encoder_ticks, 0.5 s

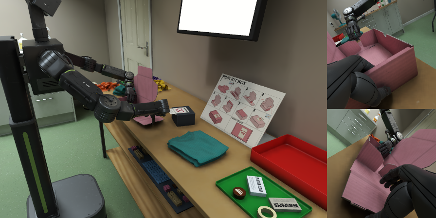R joints 39 49 -48 71 119 -66 -87, 518 -238 805, 5 35 -94, 15 92 35, 65, tips 13 1 104, 18 78 105, 3 78 105, -11 78 102, -23 77 91. L joints 62 28 -83 53 126 -75 -78, 506 115 781, -34 -14 -93, 3 99 -16, 2, tips 16 -33 102, 18 -49 105, 4 -48 104, -11 -47 101, -23 -47 91. Torso joints 703. Base. Camera -6 -1306 1379, 45 80 -40, 87 -49 0
2488,2603,1506,2856,3407,1296,1056,65,13,1,104,18,78,105,3,78,105,-11,78,102,-23,77,91,2752,2369,1109,2652,3479,1200,1164,2,16,-33,102,18,-49,105,4,-48,104,-11,-47,101,-23,-47,91,703,0,0,2048

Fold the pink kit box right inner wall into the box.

2503,2594,1479,2935,3373,1353,1141,65,13,0,104,18,78,105,3,78,105,-11,79,102,-23,79,90,2768,2360,1079,2663,3443,1211,1225,1,20,-70,77,16,-25,92,4,-37,99,-10,-42,99,-23,-47,91,704,0,0,2048
